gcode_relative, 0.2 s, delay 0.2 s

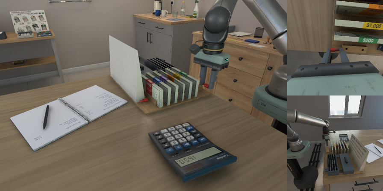R 431 -88 47, -1 0 -100, 19 -98 0, 29. Base. Camera 913 375 350, -37 -79 -49, -90 44 -1

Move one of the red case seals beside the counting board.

G91 G1 X3.5 Y11.6 Z-13.7 A-0.1 B0.1 C1.2 S0.0
